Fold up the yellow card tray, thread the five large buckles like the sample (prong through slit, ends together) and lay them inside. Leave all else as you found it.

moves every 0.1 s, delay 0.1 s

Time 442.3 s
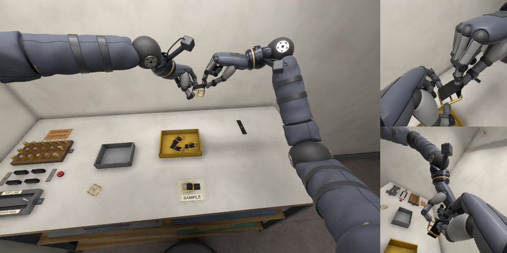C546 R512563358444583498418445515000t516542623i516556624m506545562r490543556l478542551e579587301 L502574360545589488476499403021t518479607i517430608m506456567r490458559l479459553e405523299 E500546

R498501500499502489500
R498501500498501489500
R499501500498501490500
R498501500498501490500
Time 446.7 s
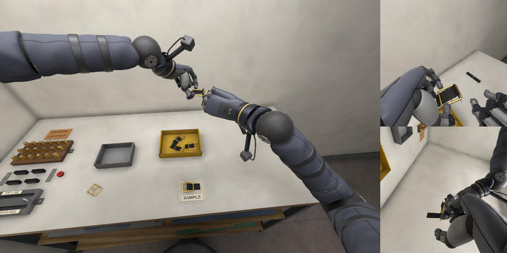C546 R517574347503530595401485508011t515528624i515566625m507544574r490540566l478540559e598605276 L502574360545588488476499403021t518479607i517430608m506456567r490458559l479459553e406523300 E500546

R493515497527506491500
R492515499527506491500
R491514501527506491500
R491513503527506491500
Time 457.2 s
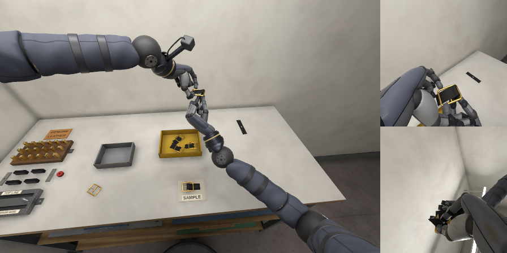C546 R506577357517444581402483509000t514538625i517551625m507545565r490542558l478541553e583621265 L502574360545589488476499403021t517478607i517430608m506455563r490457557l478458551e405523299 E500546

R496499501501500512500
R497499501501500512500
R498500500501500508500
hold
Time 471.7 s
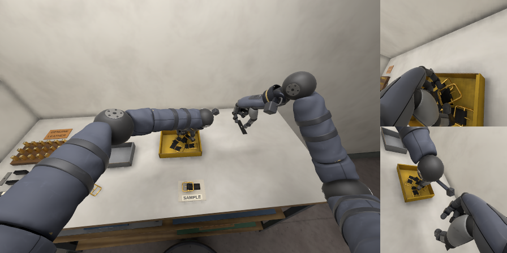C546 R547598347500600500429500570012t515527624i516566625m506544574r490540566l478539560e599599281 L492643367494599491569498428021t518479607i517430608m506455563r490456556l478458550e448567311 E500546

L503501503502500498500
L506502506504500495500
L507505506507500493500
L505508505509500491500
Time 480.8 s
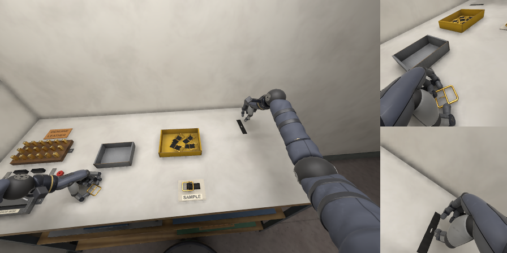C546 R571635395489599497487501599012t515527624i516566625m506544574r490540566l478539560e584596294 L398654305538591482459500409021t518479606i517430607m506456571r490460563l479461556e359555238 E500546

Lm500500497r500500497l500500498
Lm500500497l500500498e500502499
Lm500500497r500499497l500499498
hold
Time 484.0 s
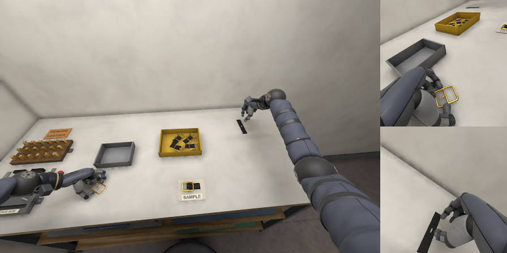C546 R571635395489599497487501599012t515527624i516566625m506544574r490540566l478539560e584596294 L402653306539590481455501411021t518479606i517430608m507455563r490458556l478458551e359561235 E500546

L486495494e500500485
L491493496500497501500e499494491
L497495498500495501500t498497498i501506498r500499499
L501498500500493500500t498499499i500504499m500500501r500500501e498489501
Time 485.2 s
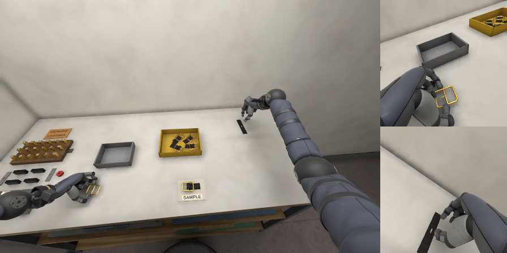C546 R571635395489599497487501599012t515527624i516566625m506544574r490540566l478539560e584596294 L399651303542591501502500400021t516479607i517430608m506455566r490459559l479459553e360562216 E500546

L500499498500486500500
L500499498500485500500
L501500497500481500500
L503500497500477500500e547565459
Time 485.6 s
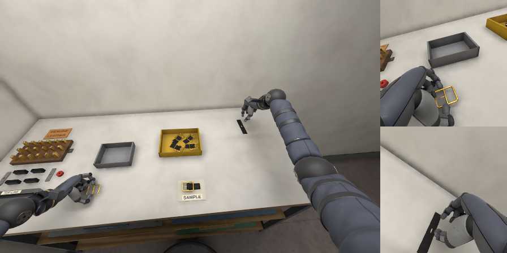C546 R571635395489599497487501599012t515527624i516566625m506544574r490540566l478539560e584596294 L400651303541591510524500403021t516479607i517430608m506455566r490459559l479459553e366574204 E500546

L503499497500475501500
L503500497500474501500t501498499m500501501l500500501
L502501497500475500500
L502501497500475500500i500505499
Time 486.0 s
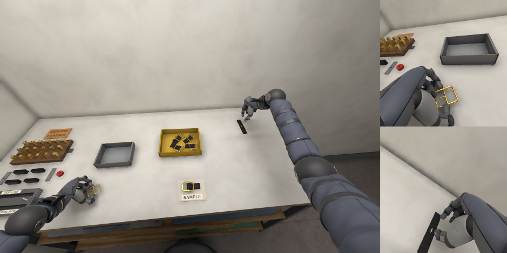C546 R571635395489599497487501599012t515527624i516566625m506544574r490540566l478539560e584596294 L400651302535591524557500418021t517479607i517430608m506456566r490459559l479459553e388600190 E500546

L502501497500475500500i500504499m500500499
L503500497500475501500e550532505
L504501497499475501500t500497499i501505498l500500499
L503501498499475500500m500499499r500499498e544524514
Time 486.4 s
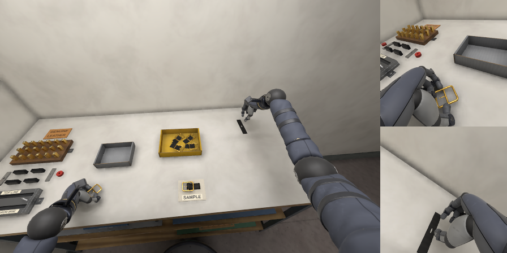C546 R571635395489599497487501599012t515527624i516566625m506544574r490540566l478539560e584596294 L401651301524590536583500445021t518479607i517430608m507456566r490459559l478459554e410616189 E500546

L503501498500475500500t499496498i501506497m500499498l500499498e530517515
L503501498500475501500i501506498e516513516
L503502498500475501500t500497498i501505498e508511519
L502502499500477500500e503510521
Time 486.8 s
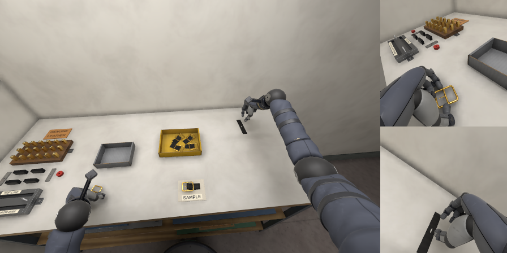C546 R571635395489599497487501599012t515527624i516566625m506544574r490540566l478539560e584596294 L402651300509591542598500480021t517479607i517430608m507455564r490458557l478459552e424624196 E500546

L502501499500482500500t500499499i501504499m500500501e499507519
L501501499499487500500t499499499r500500501l501501501e495504514
L501503500m500501502e491500508
L500504500r500501502l501501502e491498502
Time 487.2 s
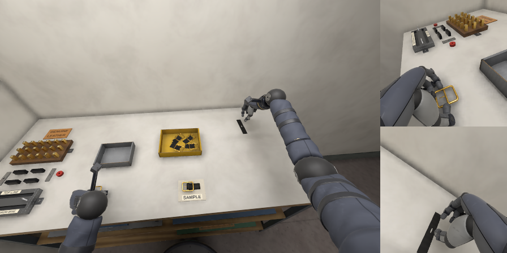C546 R571635395489599497487501599012t515527624i516566625m506544574r490540566l478539560e584596294 L402652300496591542600500508021t518479607i517430608m507455565r490458557l478459552e424627203 E500546

L499504499500500500500e495499500
Lm500500501l500500501e498500499
hold
hold
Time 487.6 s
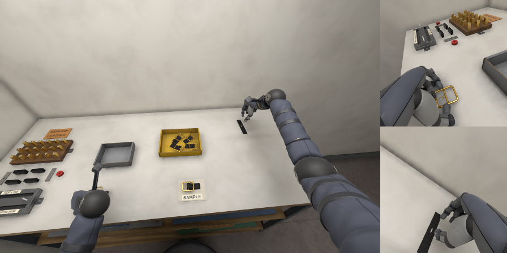C546 R571635395489599497487501599012t515527624i516566625m506544574r490540566l478539560e584596294 L402653300496591542600500510021t517479607i517430608m507456566r490459559l479460554e422627203 E500546

L500500500
hold
Lt500499499i500502499
Lt500499500i500501500
L500499500t500501500i500499500
Lt500503500i500497500
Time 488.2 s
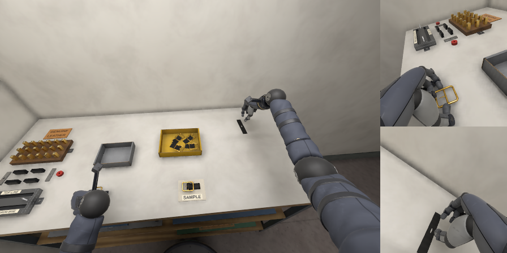C546 R571635395489599497487501599012t515527624i516566625m506544574r490540566l478539560e584596294 L402653300496591542600500509021t517479607i517430608m507456567r490459559l479460554e421627203 E500546

Lt499504500i500496500
Li499495500m500500503r500500502l500500502
Lm500500505l500501504
Li499498499m500500505
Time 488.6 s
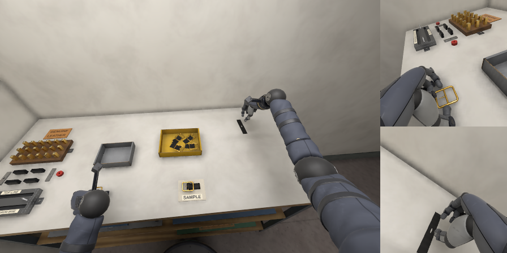C546 R571635395489599497487501599012t515527624i516566625m506544574r490540566l478539560e584596294 L402653300496591542600500509027t517482607i517426608m507456568r490459560l478460554e422627203 E500546

L500499500m500500504r500500502l501501503
L500496500l500500502
L500492500r500500502
L500489500m500500501r499500502l500500501
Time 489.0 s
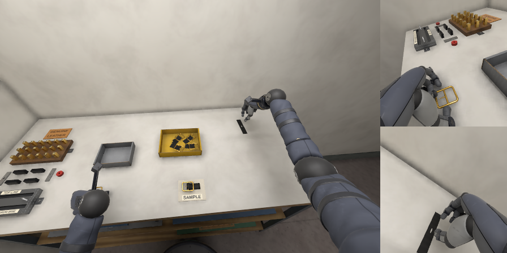C546 R571635395489599497487501599012t515527624i516566625m506544574r490540566l478539560e584596294 L402652300496591542600500509028t517483607i516424607m506456573r490459563l479461559e421627203 E500546

L500489500500502500500
L500491500500507500500r500500502
L499495500500514500500r500501501
L498496500500522500500r500501501e467479479
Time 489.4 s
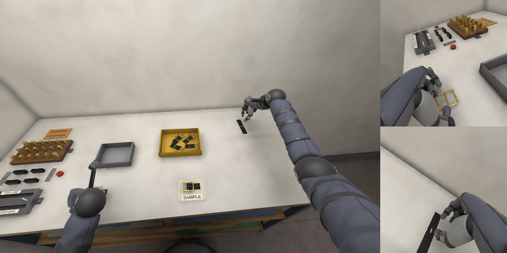C546 R571635395489599497487501599012t515527624i516566625m506544574r490540566l478539560e584596294 L402648300498591542600500505028t517483607i516424607m506456574r490459565l478461560e420627203 E500546

L497495500500528500500e457471476
L497495501500530499500e455465477
L498495501500530499500e455461481
L499495502500529500500e455458486
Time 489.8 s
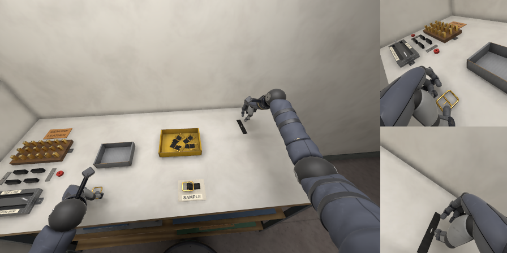C546 R571635395489599497487501599012t515527624i516566625m506544574r490540566l478539560e584596294 L402646300514591539594500467028t517483607i516424607m506456574r490460566l478461560e404615194 E500546

L498496502500529500500e455454492
L498496502501529500500e456450498
L498496502501530500500e457447505
L498497502500530499500e463451511
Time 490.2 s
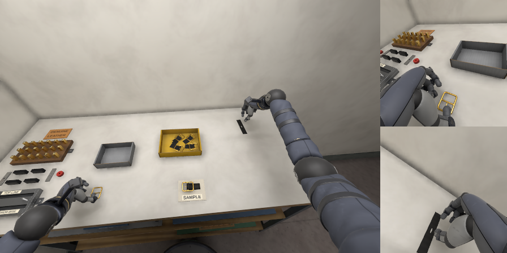C546 R571635395489599497487501599012t515527624i516566625m506544574r490540566l478539560e584596294 L402644301529591530571500430028t517483607i516424607m506456574r490460566l478461560e384596191 E500546

L499497503500530499500e470458515
L500496503500529500500e473460520
L500496503500529500500e475461526
L499497502500527499500e480466527
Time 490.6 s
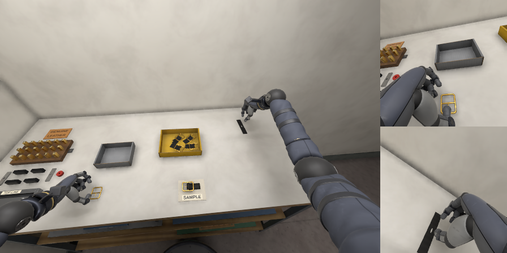C546 R571635395489599497487501599012t515527624i516566625m506544574r490540566l478539560e584596294 L402643301539591514533500406028t517483607i516424607m506456574r490460566l478461560e370576197 E500546

L499498503500524499500e488483522
L500498503500525500500e496505515
L501497503500528500500e502523512
L502495502501530499500e502524517
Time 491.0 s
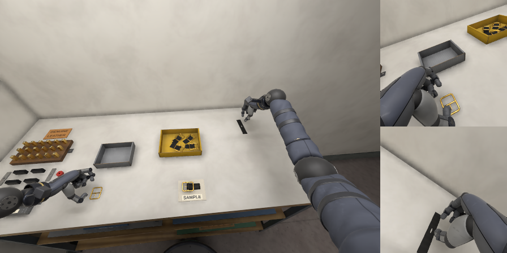C546 R571635395489599497487501599012t515527624i516566625m506544574r490540566l478539560e584596294 L401642302542591497495499400028t517483607i516424607m506456574r490460566l478461560e364569207 E500546

L502496502501531499500e497512525
L502498502500530500500e493500534
L502497503500530500500
L501497503500528500500
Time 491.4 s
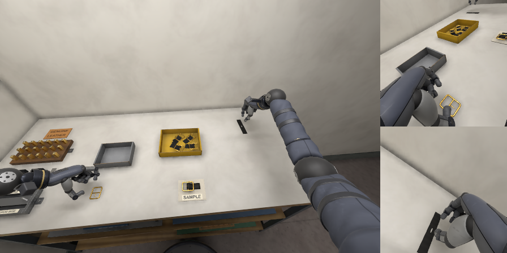C546 R571635395489599497487501599012t515527624i516566625m506544574r490540566l478539560e584596294 L402641302537591480452500412028t517483607i516424607m506456574r490460566l478461560e363574217 E500546

L500497502500525500500e497497532
L500498502500524500500
L501498502500526500500
L503498502500528500500
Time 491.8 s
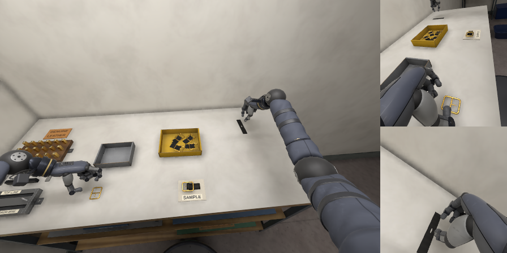C546 R571635395489599497487501599012t515527624i516566625m506544574r490540566l478539560e584596294 L402640303526590467422500438028t517483607i516424607m506456574r490460566l478461560e362574231 E500546

L503498502500529500500
L502498502500528500500
L502498501500523500500
L501499500500516500500
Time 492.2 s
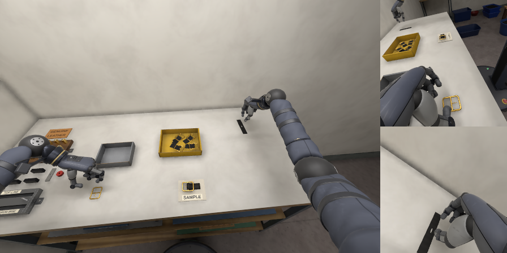C546 R571635395489599497487501599012t515527624i516566625m506544574r490540566l478539560e584596294 L402639303511591459403500475028t517483607i516424607m506456574r490460566l478461560e367586243 E500546

L500499500500508500500
hold
hold
hold
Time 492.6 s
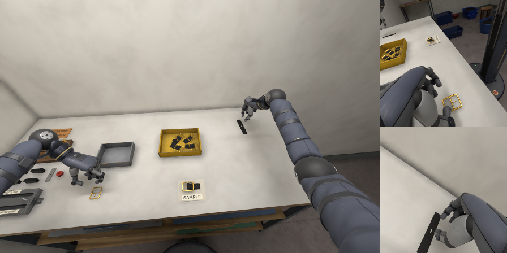C546 R571635395489599497487501599012t515527624i516566625m506544574r490540566l478539560e584596294 L402639303504591458400500490028t517483607i516424607m506456574r490460566l478461560e369588248 E500546

hold
R502515500499501500500 L502515499500500501500
R503529500 L503529499
R502531500 L502531500
R501525500 L501524501
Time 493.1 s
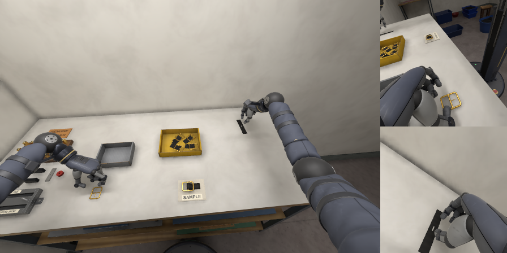C546 R572641395489599496488502599012t515527624i516566625m506544574r490540566l478539560e583596294 L402645303504590458400500490028t517483607i516424607m506456574r490460566l478461560e370591248 E500546

R500519499 L501517500
R500513499 L500511499
R500508500 L500507500
R500508500 L500505500
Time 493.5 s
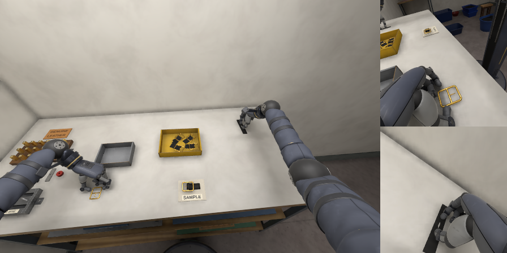C546 R572649395489599497488502599012t515527624i516566625m506544574r490540566l478539560e581598294 L403653303504590458400499490028t517483607i516424607m506456574r490460566l478461560e373594249 E500546

Lt499500500
R500508499t500501500
Rt500506499i500497499m500500498r500500499l501500499
Rt500507499i500496499m500500497r500500497l501500497 Li500500501
Rt501508498i501494499m500500497 Lt499495500i500504501
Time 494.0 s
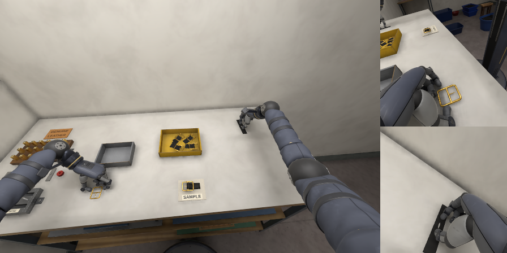C546 R572650396489599498488501599012t515527624i516565625m506544574r490540566l479539559e581598295 L403654304504591458400499490028t517483607i516424607m506456574r490460566l478461560e373595249 E500546

Rt501510498i501494499m500500497r500500497l501500497 Lt500495500
Rt501510498i501494499m500500497r500500497 Lt500495500i500505501
Rm500500497l500500498 Li501505500
Rt500505499i500496499m500500497r500500497l500500498 Li501505500
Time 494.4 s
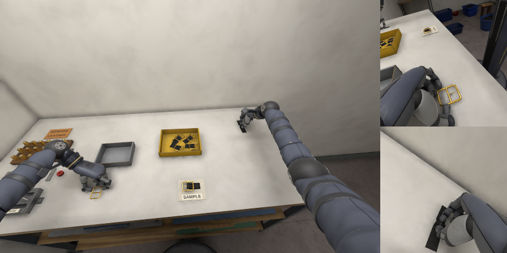C546 R572650396489599497488502599000t516536623i517558623m507544570r490540562l479539556e580598295 L403654304504591458400500490023t517479606i517427607m506456574r490460566l478461560e373595249 E500546

Rt500504499m500500497l500500498 Lt499499500i500502500
Rt500504499i500498499m500500497r500501497l500501498 Lt499500500
Ri500498500m500500497l500501498 Lt499498499i500504499m500500497r500500498l501500498
Rr500501498 Lt499496499i501506498r500500497
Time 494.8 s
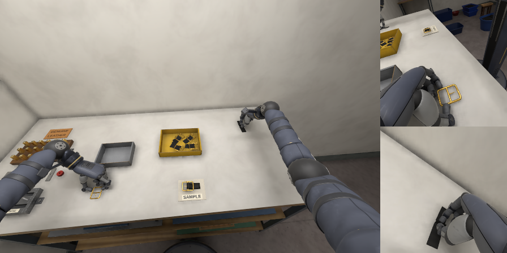C546 R572650395489599497488502599000t516539622i517555623m507544566r490540559l479540553e580598295 L403654304504591458400499490021t517479606i517429607m506456574r490460566l478461560e373595249 E500546

Rm500501498r500501499l500501499 Lm500500497r500500497l501500497
Rt500505499i500497499r500501499l500501499 Lt499494499i501507499m500500497r500500497
Rl500501499 Lm500500497r500500497l501500497
Rr499501499
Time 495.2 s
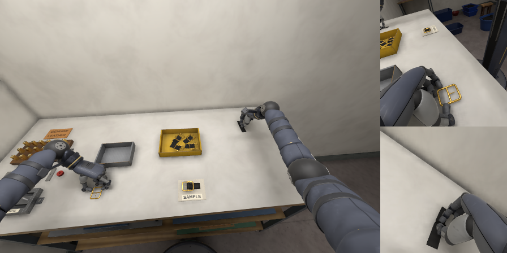C546 R572650396489599497488501599000t516539622i517554623m507545563r490541557l478541552e580598294 L403654304504591458400499490021t518478606i517429607m507456570r490460562l479461557e373595249 E500546

Li501507498m500500497r500500497l500500498
R500504500r500501499 Lm500500497l500500498
R500501500
R500499500 L500502500m500500497r500499498l500499498
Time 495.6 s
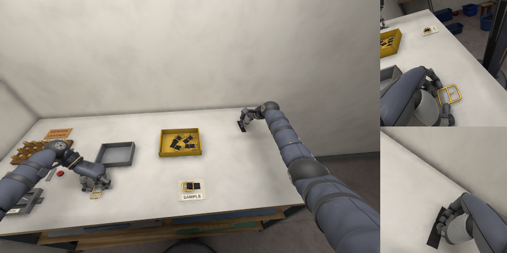C546 R572650395489599497488502599000t516540622i517555623m507545563r490542556l478541551e581598294 L403654304504591458400499490021t518478607i517430607m507456567r490460559l479461554e373595249 E500546

R500496500 L500499500
R500492500 L500496500
R500488500 L500492500t500496498i501506498m500499499r500499499l500499499
R501485500 L500486500t500497499i500504499r500498499
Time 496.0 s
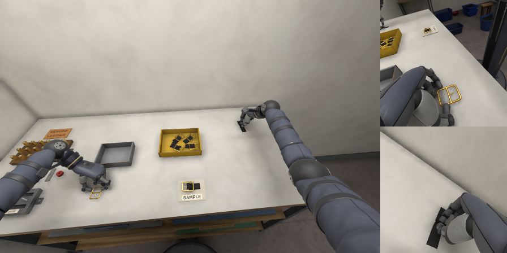C546 R572648395489599497488502599000t516540622i516555623m507545563r490543556l478541551e581598293 L403653303504591458400499490021t517479607i517430608m507456564r490459557l478460552e373594248 E500546

R501482500 L500482500t500498499i500503499m500500501r500499500l500499501
R500481500 L500479500m500501503r500500502l501500502
R499482500 L500479499
R500489500 L500487500m500500502r500500502
